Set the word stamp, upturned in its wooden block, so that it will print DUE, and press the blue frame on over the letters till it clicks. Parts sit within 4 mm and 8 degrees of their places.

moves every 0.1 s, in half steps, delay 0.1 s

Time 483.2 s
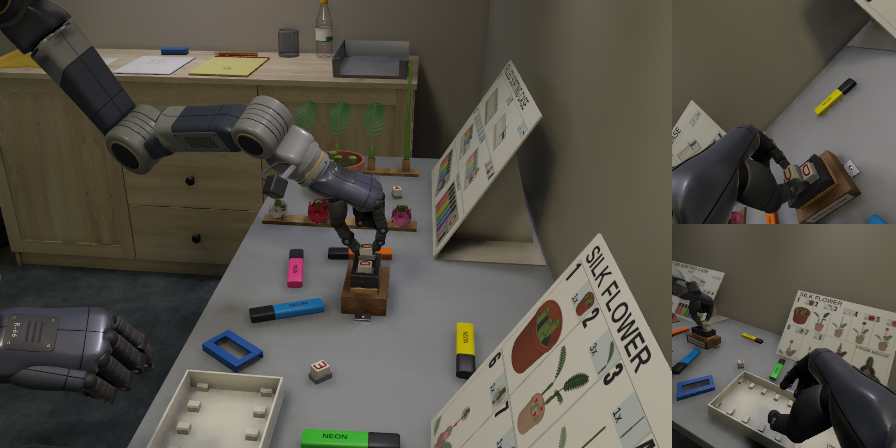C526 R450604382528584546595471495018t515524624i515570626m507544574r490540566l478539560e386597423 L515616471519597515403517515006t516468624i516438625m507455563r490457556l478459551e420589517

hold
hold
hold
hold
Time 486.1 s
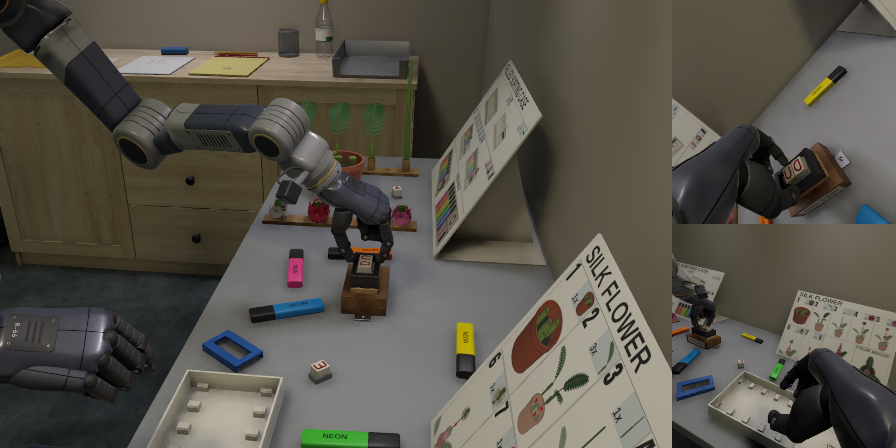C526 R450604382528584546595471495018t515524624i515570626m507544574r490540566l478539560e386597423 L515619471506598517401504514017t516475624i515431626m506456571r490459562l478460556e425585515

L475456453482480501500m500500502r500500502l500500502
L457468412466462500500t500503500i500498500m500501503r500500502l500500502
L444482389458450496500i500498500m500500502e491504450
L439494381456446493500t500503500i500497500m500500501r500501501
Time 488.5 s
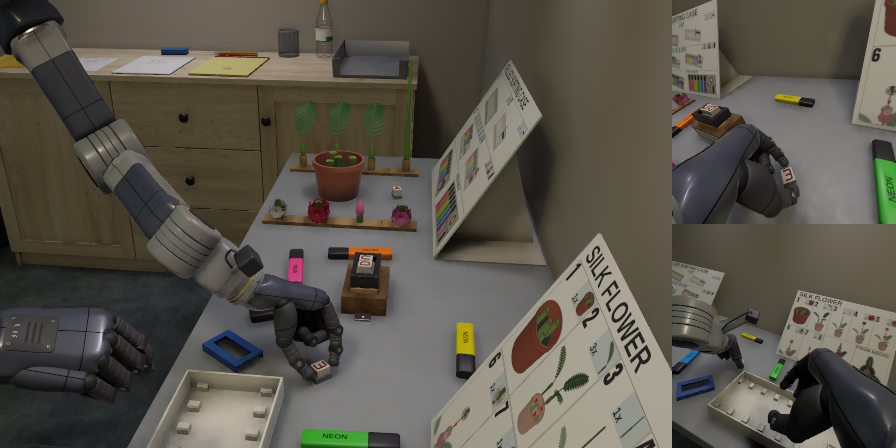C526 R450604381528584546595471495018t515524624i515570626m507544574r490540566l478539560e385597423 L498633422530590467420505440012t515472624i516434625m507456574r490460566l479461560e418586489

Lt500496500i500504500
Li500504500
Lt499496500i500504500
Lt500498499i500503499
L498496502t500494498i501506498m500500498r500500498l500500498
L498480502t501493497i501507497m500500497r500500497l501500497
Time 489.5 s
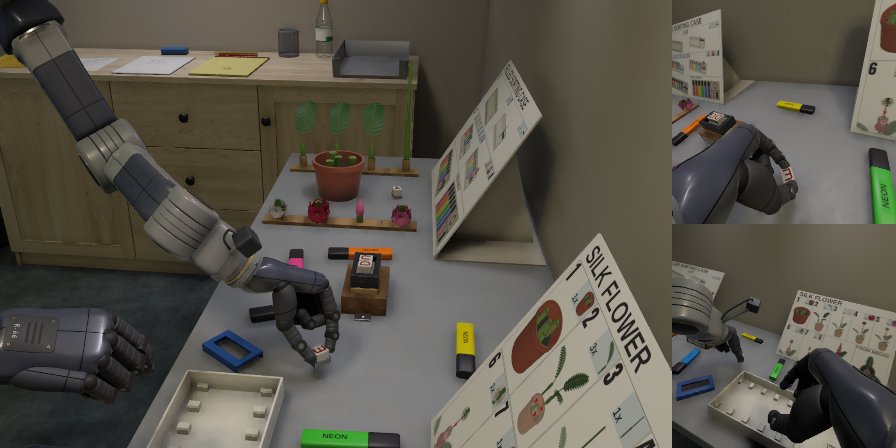C526 R450604381528584546595471495018t515524624i515570626m507544574r490540566l478539560e386597423 L498622423530590467420505441006t515468624i515438625m507456570r490460562l479460556e420585491

L520412565498524496500m500500497r500500497l500500498
L529444594498534494500
L537474614497540490500m500500497r500499497l500499498
L539492626495544490500
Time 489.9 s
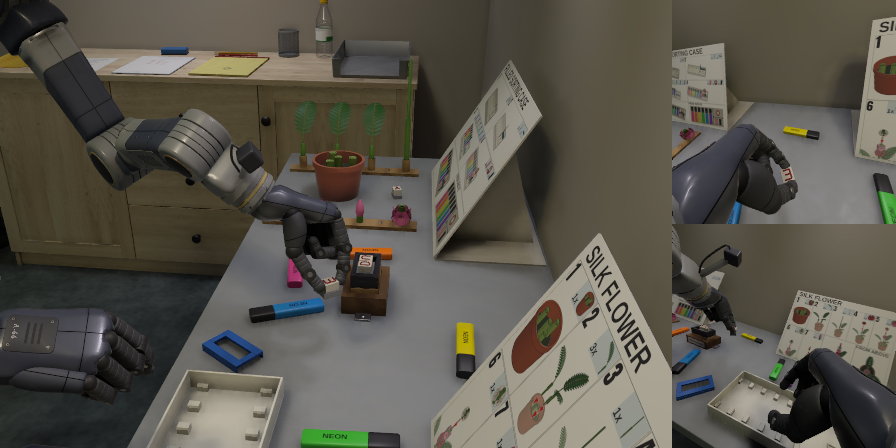C526 R450604381528584546595471495018t515524624i515570626m507544574r490540566l478539560e386597423 L503606438526588461410507457006t515469624i516438625m507456567r490460559l479460553e416591506

L539498628493546490500t501492498m500500497l500499498e465520582
L539500626493546490500m500499498r499499498
L539504622496544492500
L534522600496538492500
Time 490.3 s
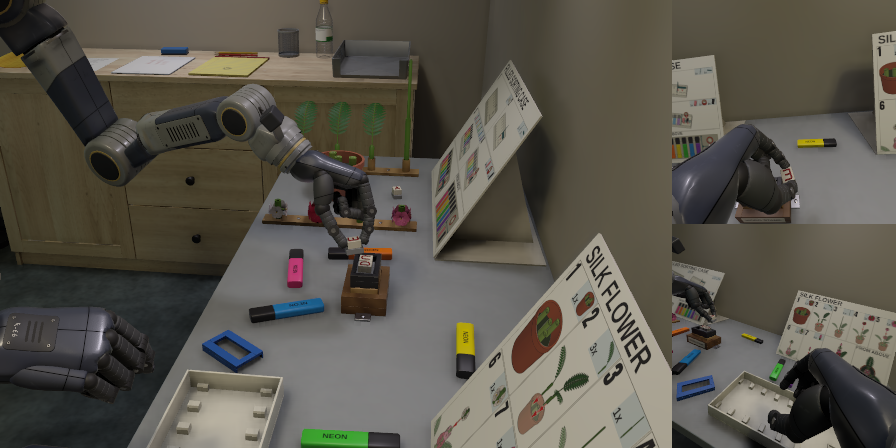C526 R450604382528584546595471495018t515524624i515570626m507544574r490540566l478539560e386597423 L512606465516585450401512489007t515468624i516438625m507455564r490459557l478459551e411594522

L524542573494532494500m500500499r500498499
L510548537496522496500
L503538514498512496500
L496524500
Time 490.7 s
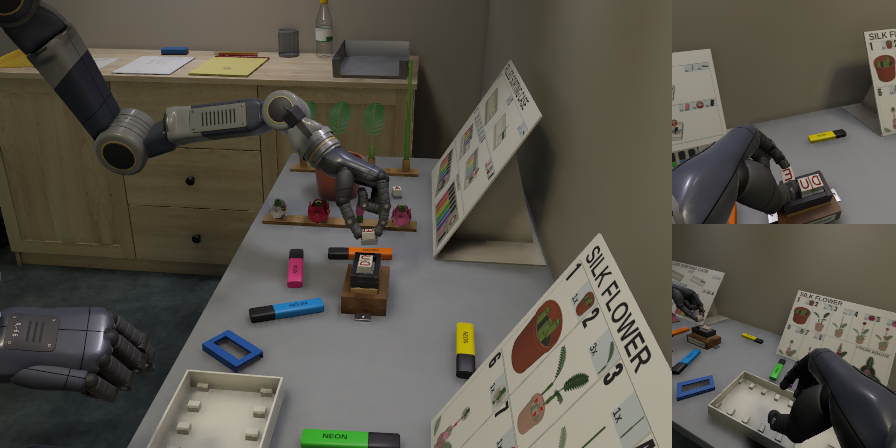C526 R450604382528584546595471495018t515524624i515570626m507544574r490540566l478539560e386597423 L516614478509583444402516509007t515468624i516438625m507455563r490457556l478459551e411592527

hold
hold
hold
hold
hold
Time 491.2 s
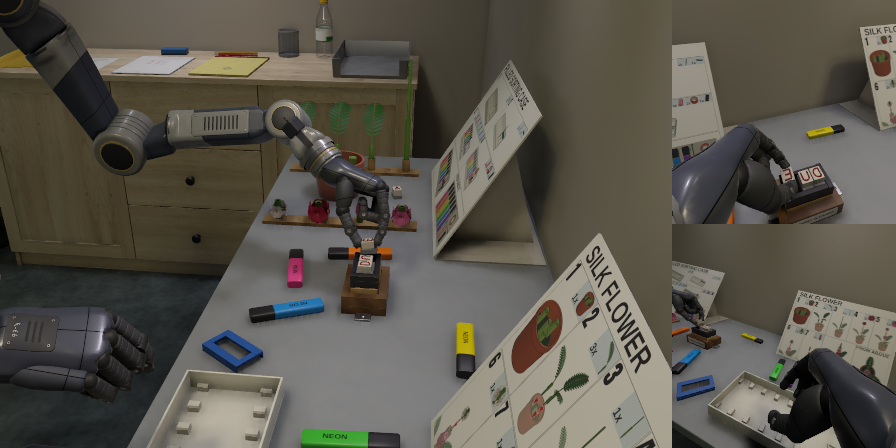C526 R450604382528584546595471495018t515524624i515570626m507544574r490540566l478539560e386597423 L516616478508583444402517510007t515468624i516438625m507455562r490457556l478459551e411593527

L498498496
hold
hold
hold
L496500494
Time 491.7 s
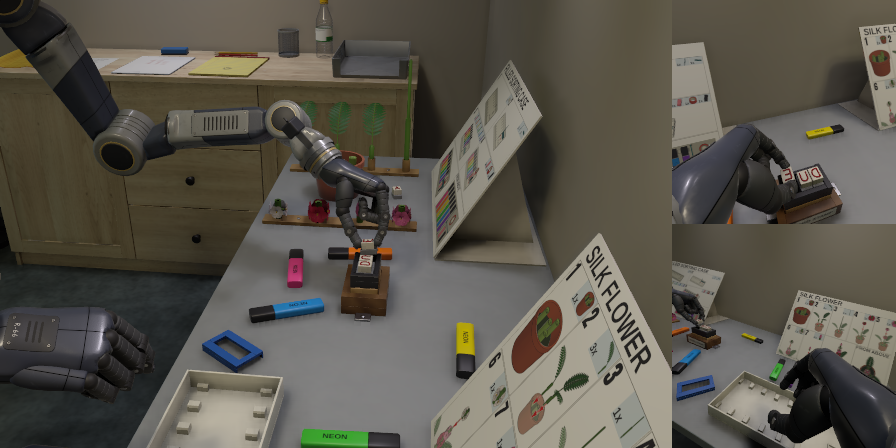C526 R450604382528584546595471495018t515524624i515570626m507544574r490540566l478539560e386597423 L516616478508583444402516510007t515468624i516438625m507455562r490457556l478459551e411593527

L495504490500502502500
L495506490
L498504496
L494504502
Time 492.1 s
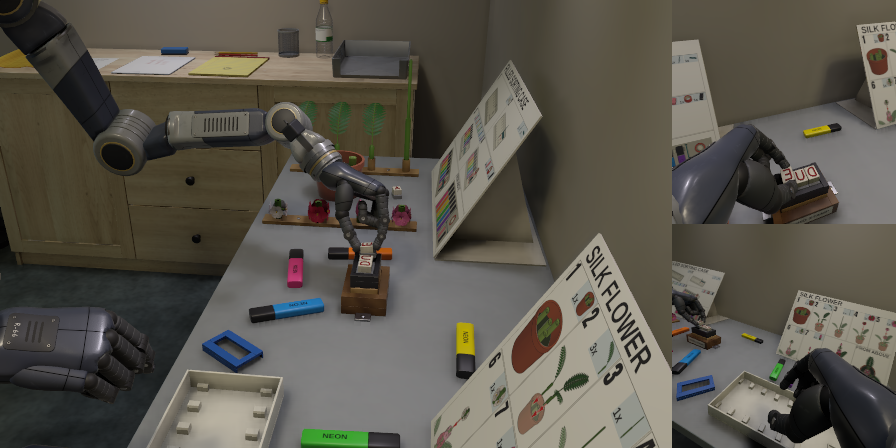C526 R450604382528584546595471495018t515524624i515570626m507544574r490540566l478539560e386597423 L516617476507583444402516511007t515468624i516438625m507455562r490457556l478459551e411593526

L492502504502500500500
L496500500508500506500
L502502496517500513500
L504504494519500515500
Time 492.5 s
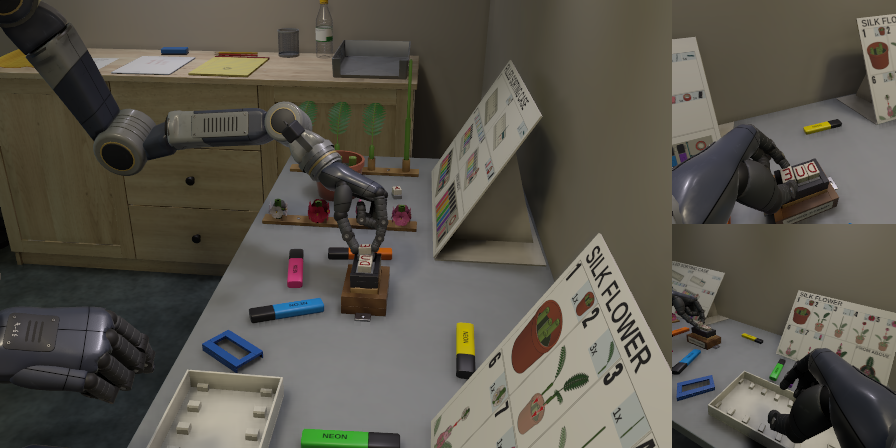C526 R450604382528584546595471495018t515524624i515570626m507544574r490540566l478539560e386597423 L515618476503586450401510511006t515468624i515438625m507455562r490457556l478459551e413591526

L504504494517500511500t501495499i500506499
L500504494510500505500t500498500i500502500
L498502498t500501500i500499500
L498500500500500500500t500502500i500498500
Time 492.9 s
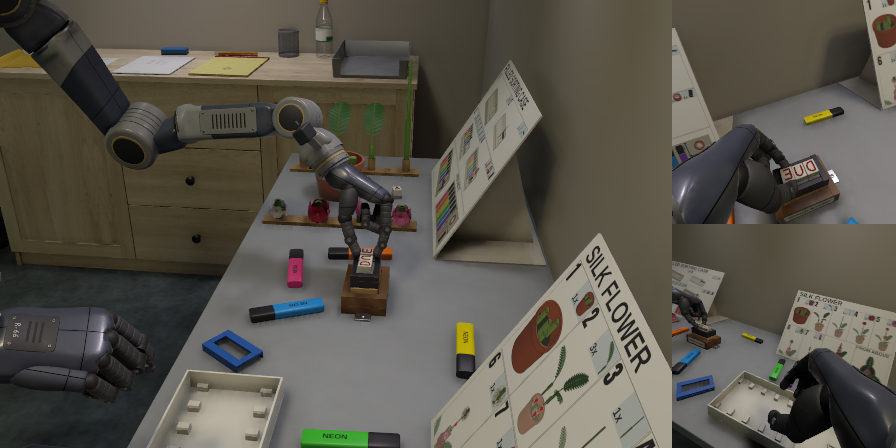C526 R450604382528584546595471495018t515524624i515570626m507544574r490540566l478539560e386597423 L515620476498590457401504512008t515469624i515437626m507455562r490457556l478459551e417589526

Lt500503500i500497500
Lt500504500i500496500
Lt500504500
Lt500504500m500501504r500501502l500501502
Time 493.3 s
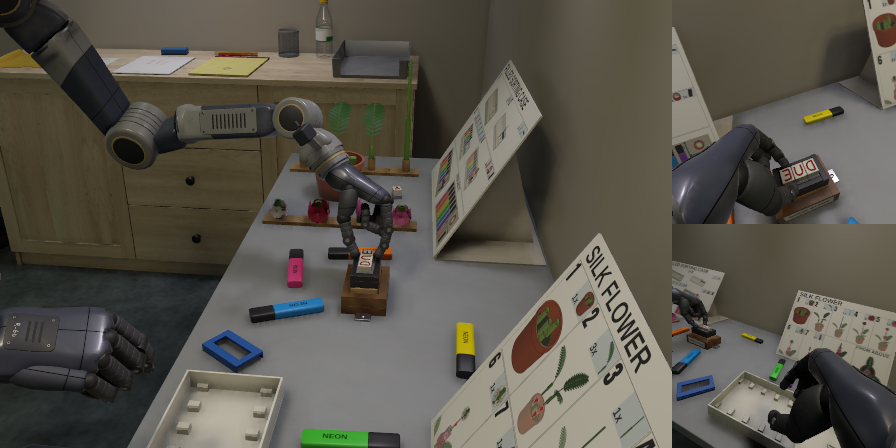C526 R450604382528584546595471495018t515524624i515570626m507544574r490540566l478539560e386597423 L516620475498590456401504512014t515473624i515433625m507455562r490457556l478459551e417589526

Li500499500m500502507r500502506l500502505
Li500499500m500502507r500501505l500501504
Lm499500506r500501503
L498488500m499500502r500502503l501500502
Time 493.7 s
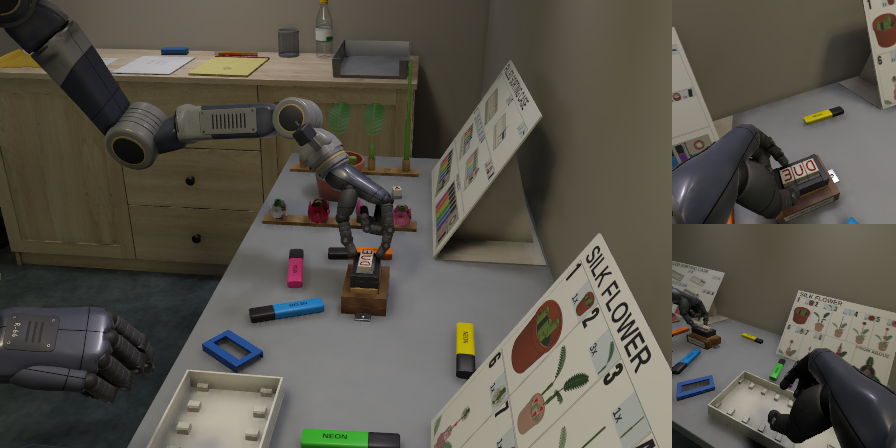C526 R450604382528584546595471495018t515524624i515570626m507544574r490540566l478539560e386597423 L516620475498590456401504512016t515475624i515431626m507457570r490459561l478460555e417589526

L498472500m500500502r500502504
L481460487500490500500t500504500i500497500m500500502r500501503l500500502
L448460463502476500500r500500502l500500502
L416470441502464500500t500507500i500493500m500499502
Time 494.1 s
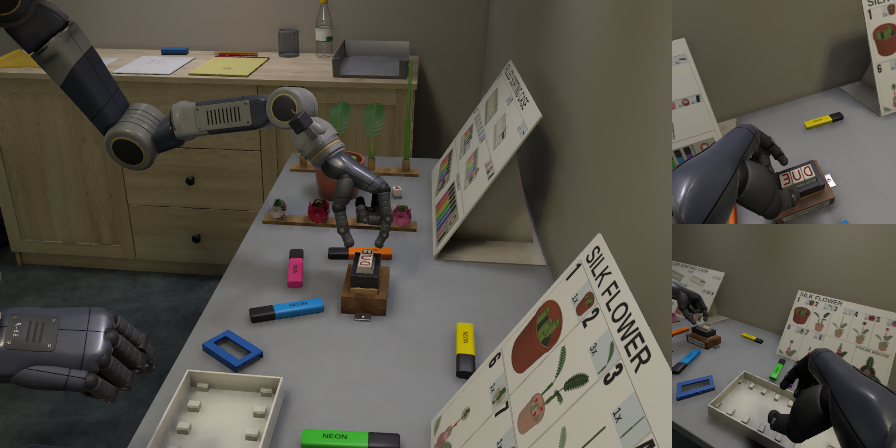C526 R450604382528584546595471495018t515524624i515570626m507544574r490540566l478539560e386597423 L511613472502590457400504504020t515478624i515429626m506457573r490461565l478460558e414592524

L402484427502456500500i500495500r500499501
L395496422502452502500t500507500i500493500r500499501l500500501
L393500422504452502500i500495500m500500501e462516466
L394500424504450500500t500507500i500494500e484506467
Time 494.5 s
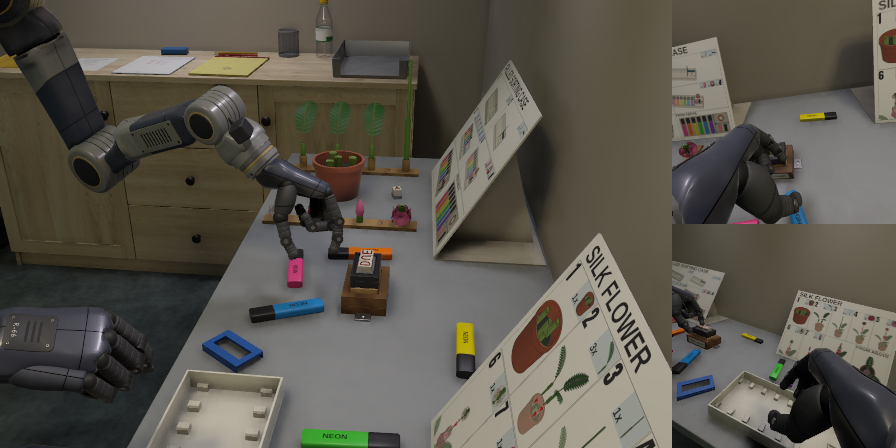C526 R449604382528584546595471495018t515524624i515570626m507544574r490540566l478539560e386597423 L490611456516591462405504470031t515485624i515421626m506457574r490460566l478460559e402598516

L396500424502450500500t500506500i500495500
L400508426502452502500t500507500i500494500l501501500
L410520431502456502500t500505500i500495500
L429538448502462502500t500504500i500496500
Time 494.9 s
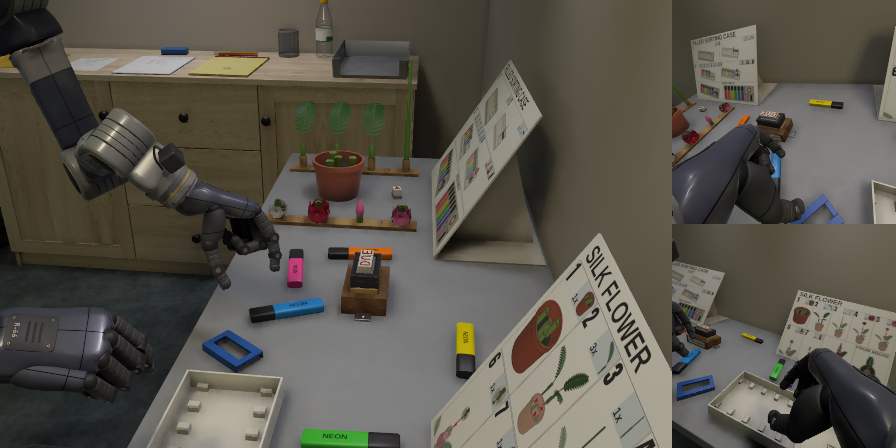C526 R450604382528584546595471495018t515524624i515570626m507544574r490540566l478539560e386597423 L469613441528591471422504438042t515492624i515414626m506457574r490460566l479461559e404597506

L452556467502472502500
L475558483502482502500
L488550495502490502500
L496532500500496500500
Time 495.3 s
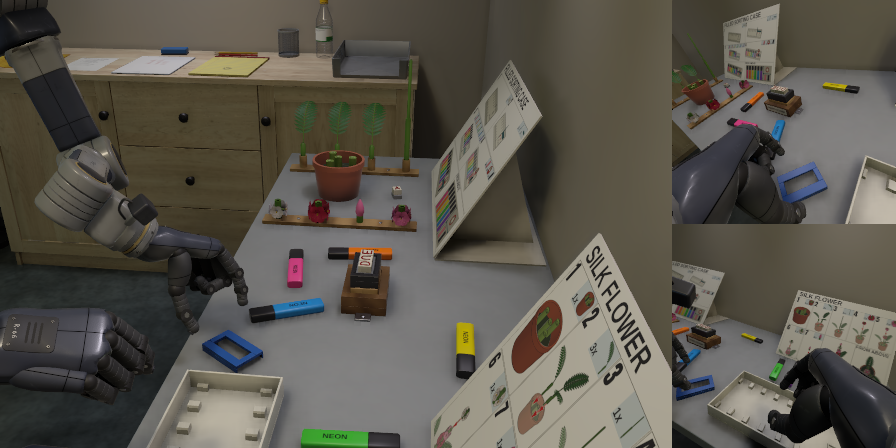C526 R450604382528584546595471495018t515524624i515570626m507544574r490540566l478539560e386597423 L463624436532592477432505427045t515494624i515412626m506457574r490460566l479461559e404596501

L498514502
hold
hold
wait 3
L498498504
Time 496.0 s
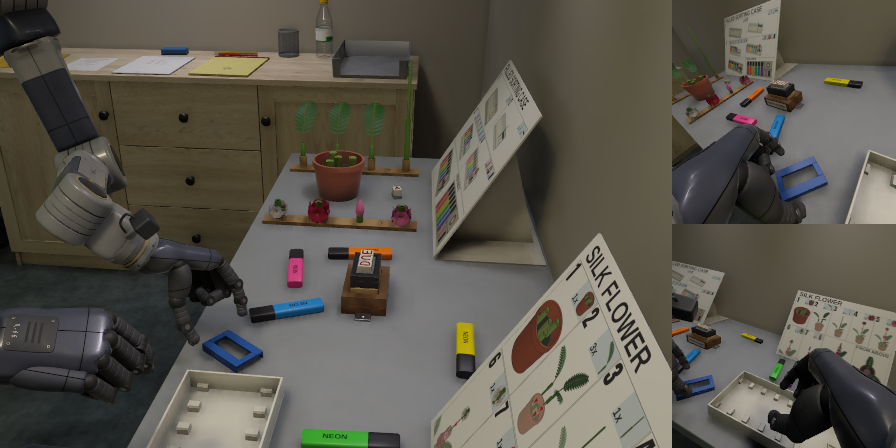C526 R450604382528584546595471495018t515524624i515570626m507544574r490540566l478539560e386597423 L463626437532592477432505426045t515494624i515412626m506457574r490460566l479461559e404596501

hold
hold
hold
L506510500t500497500i500501500
L512522501500498500500t500492500i500506500m500500498r500500499l500500499
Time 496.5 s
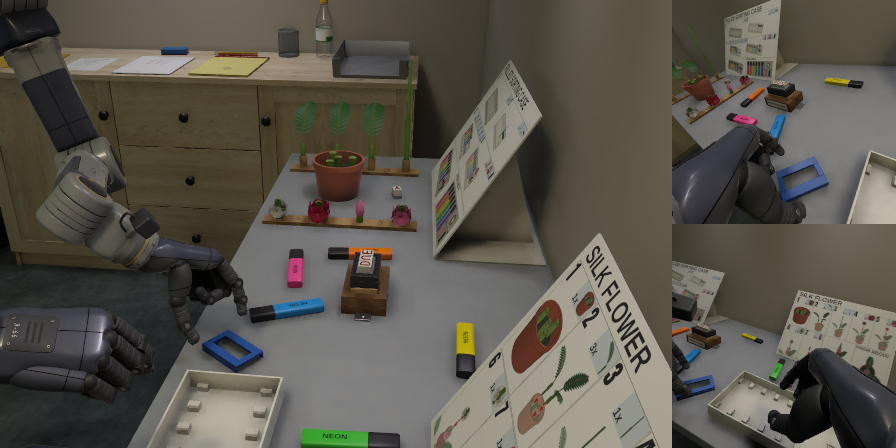C526 R450604382528584546595471495018t515524624i515570626m507544574r490540566l478539560e386597423 L463626437532592477432505427045t515494624i515412626m506457574r490460566l479461559e404596501

L514528499t500496500i500504500m499500500r499500500l500500501
L514530497t500497500i500502500r499500500l500500501
L512526497t501492500i501507500m500500499r500500499l500500499
L508520498t500498500i500503500m501500500r501500500l500500499
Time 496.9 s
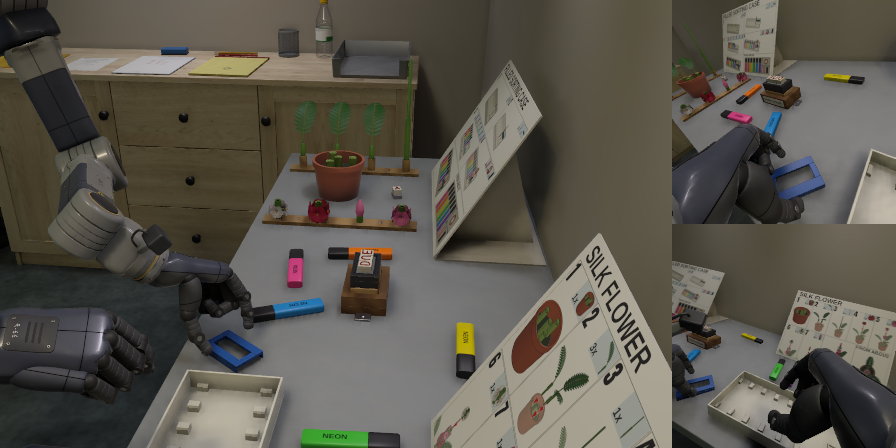C526 R450604382528584546595471495018t515524624i515570626m507544574r490540566l478539560e386597423 L467633436532592477433505426037t515489624i515417626m506457574r489460566l479461560e404596500

L502512498t500493499i500508499m501500499r500500499l500500499
L500506500t500497500i499505500m500500501r500500501l500500501
Li500505500
hold
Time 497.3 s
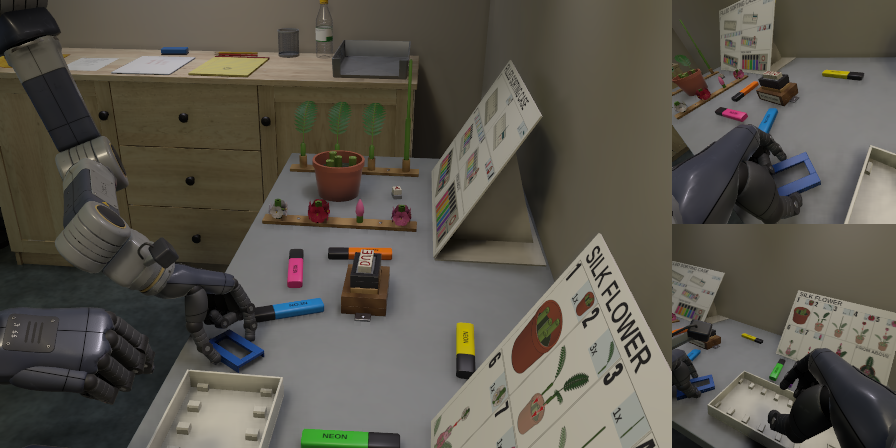C526 R450604382528584546595471495018t515524624i515570626m507544574r490540566l478539560e386597423 L467635436532592477433505426028t515483624i515424625m506457574r490460566l478461559e405596500

Lt500491499i501509498m500500498r500500498l501499498
Lt501484497i502515497m500500497r500500497
Lt501483497i501515497m500500497l501499497
Lt501481497i501516497m500500497r500500497l501500498
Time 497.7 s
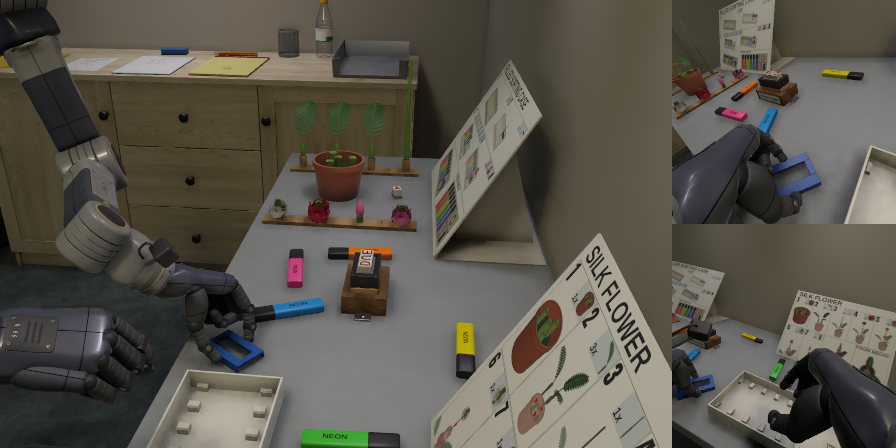C526 R450604382528584546595471495018t515524624i515570626m507544574r490540566l478539560e386597423 L467635436532592477433505426026t515482624i515426625m506457571r490460564l479460557e405596500

Lt501482497m500500497r500500497l500500498
Lm500500497r500500497l500500498
Lm500500497r500500497l500500498
hold
L498498502m500500497r500499497l500499498
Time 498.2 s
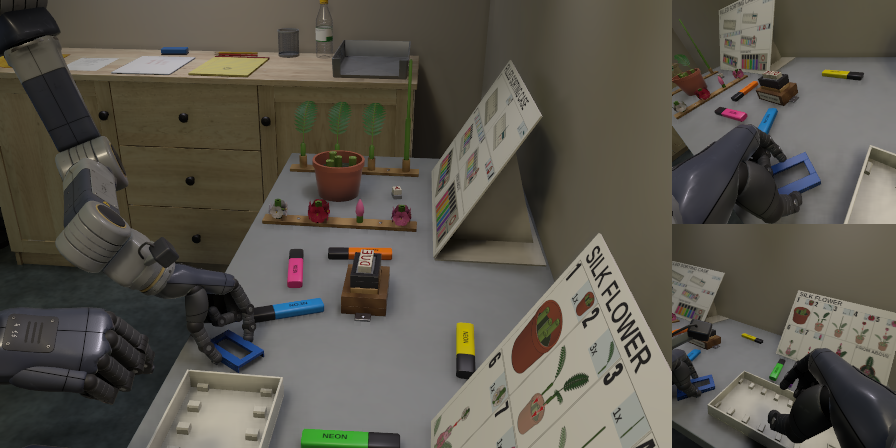C526 R450604382528584546595471495018t515524624i515570626m507544574r490540566l478539560e386597423 L467635436532592477433505426026t515482624i514426625m506457567r490460560l479460554e405596500

L498480502
L500454502
L500420502t500482497m500499498r500499498l500499498e522490495
L500394504
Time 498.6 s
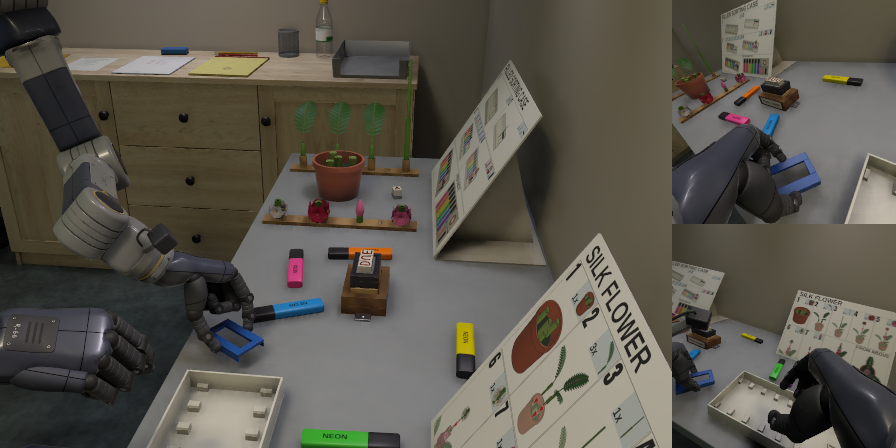C526 R450604382528584546595471495018t515524624i515570626m507544574r490540566l478539560e386597423 L468626436532592477433505426026t515482624i514425625m506456564r490459557l478459552e407595500

L511384511500506500500
L527388522500514502500i503517497m500499499r499498499
L559414545498530502500
L586444565496544504500
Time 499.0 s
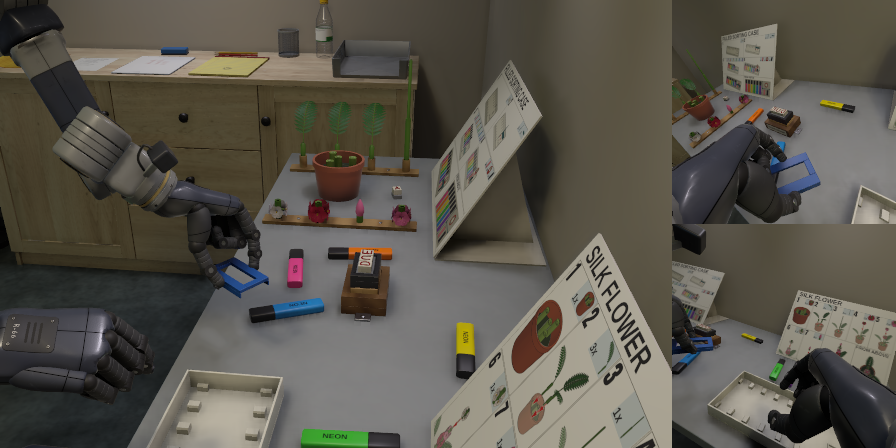C526 R450604381528584546595471495018t515524624i515570626m507544574r490540566l478539560e386597423 L474603440528592473424504435027t514482624i516425625m506455563r490457556l478458551e412593501

L603474580496552506500
L611490584496558504500e514496567
L613500584496558504500
L611504582498556504500
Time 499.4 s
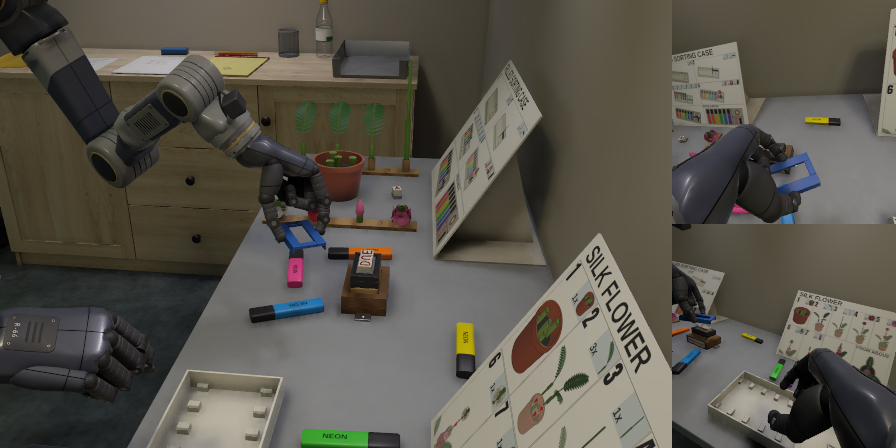C526 R450604382528584546595471495018t515524624i515570626m507544574r490540566l478539560e386597423 L497600457510592463405498470027t514481624i516425625m506455563r490457556l478458551e416591515

L600520572498552504500
L584538561498546504500t502483496
L557556543498536502500
L531568524498524502500
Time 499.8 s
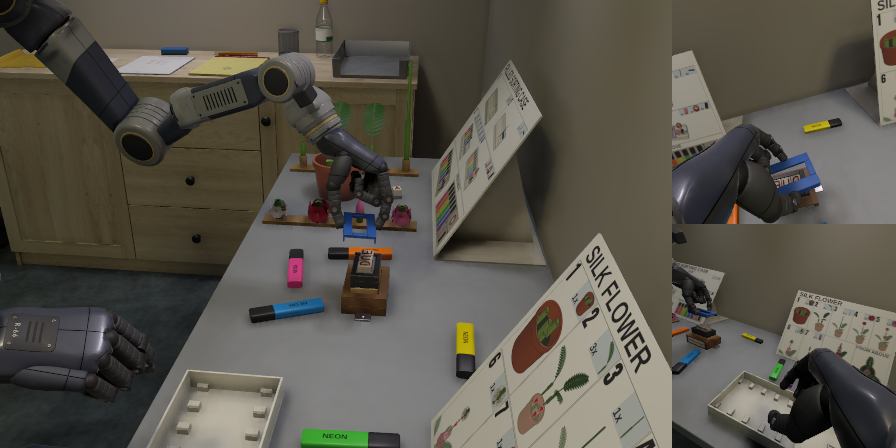C526 R450604382528584546595471495018t515524624i515570626m507544574r490540566l478539560e386597423 L515607471494592461400495504026t514481624i516425625m506455563r490457556l478458551e424585522

L511566509500514502500
L502550500t503483497
L498528498500502500500
hold
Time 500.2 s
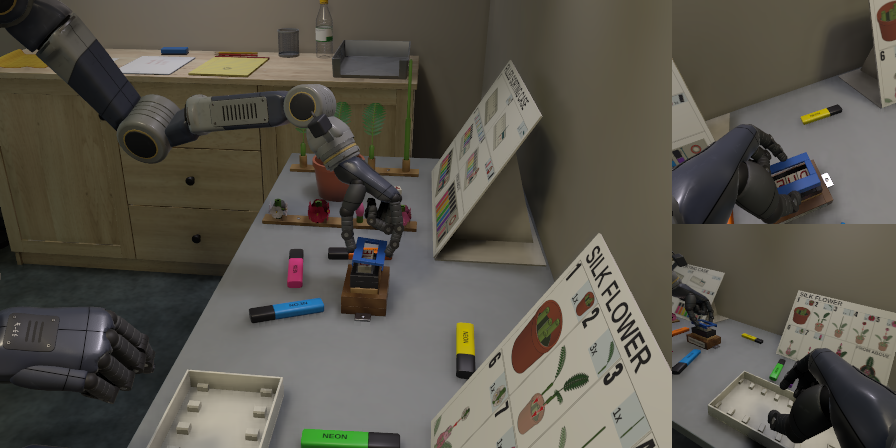C526 R450604382528584546595471495018t515524624i515570626m507544574r490540566l478539560e385597423 L517618472490592462401494511027t515481624i516425625m506455563r490457556l478458551e424585522

hold
hold
L498500498500500498500
hold
L498502498
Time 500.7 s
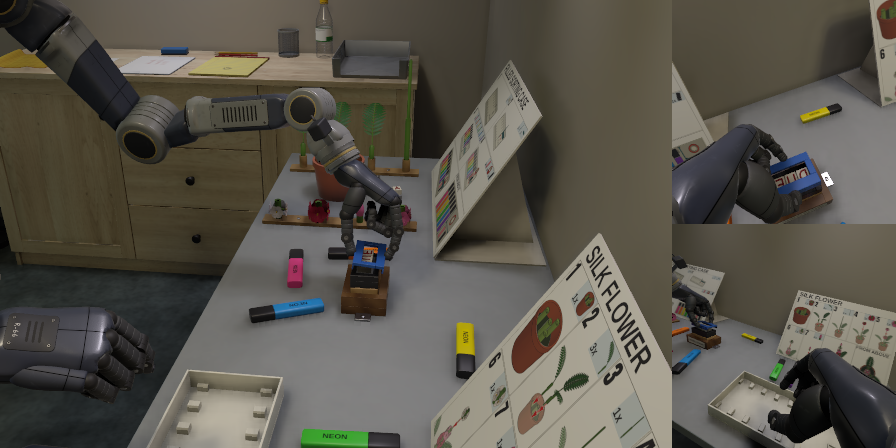C526 R450604382528584546595471495018t515524624i515570626m507544574r490540566l478539560e386597423 L517618472491592462401495511027t515482624i516425625m506455563r490457556l478458551e423586522

L498504500
L494502500500500498500
L490500503500500492500
L488502503499500480500
